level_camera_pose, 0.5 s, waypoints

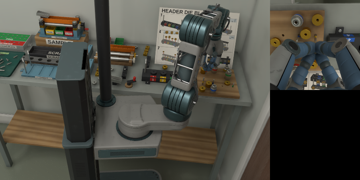R 367 825 1138, 1 100 0, -62 0 78, 0, tips 0 -9 158, 10 0 157, 0 11 159, -10 0 158. Base. Camera 963, 2 65 76, 100 -3 0
R592706535501600500438500578000t500500500i500500500m500500500r500500500 B500500500

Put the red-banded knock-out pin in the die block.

R543714548501600500437500578000t500511494i486500492m499482489r516500491
